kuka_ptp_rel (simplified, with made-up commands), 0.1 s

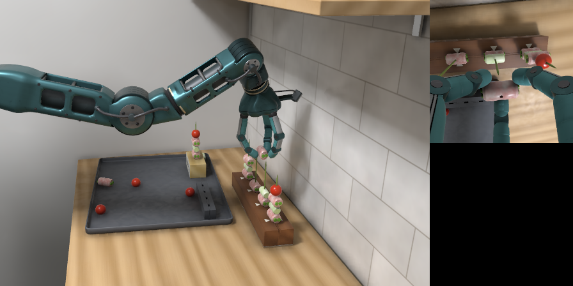R joints 5 68 54 28 -93 126, 715 -19 191, 12 -11 -99, -57 -82 3, 29, tips 0 -22 152, 20 12 152, -20 12 152. Torso joints 633. Base. Camera 355 -980 587, 22 91 -35, 97 -24 1

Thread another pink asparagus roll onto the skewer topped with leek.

PTP_REL {A1 0.04, A2 1.05, A3 -2.68, A4 0.21, A5 1.03, A6 -0.81}
GRIP(13.7)
